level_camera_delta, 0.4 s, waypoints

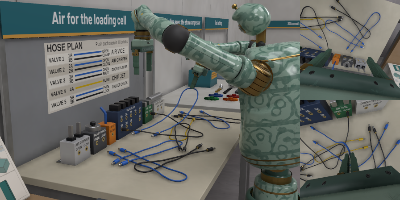R 226 316 1929, -33 94 10, 32 1 95, 5. L -29 171 1461, 0 100 0, -40 0 -92, 110. Base. Camera 532, 0 20 98, 100 0 0

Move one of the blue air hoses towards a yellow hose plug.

R588615573498499493495 L500500500 B500500500
